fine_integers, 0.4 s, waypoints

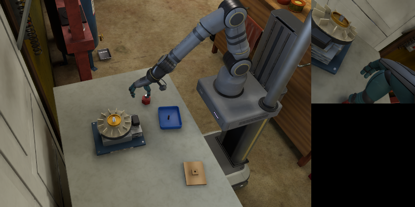R 482 -71 87, 1 0 -100, 92 -39 0, 52, tips 13 7 105, 18 71 105, 3 71 105. Base. Camera 747 733 1011, -26 -60 -76, -94 34 4
48204,-7072,8654,26200,17304,85,5157,1284,718,10464,1789,7136,10547,324,7135,10504,0,0,0

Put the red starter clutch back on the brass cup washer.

44472,-9857,6265,26793,16405,27,5245,1298,654,10463,1785,7169,10545,281,7157,10506,2,-21,0
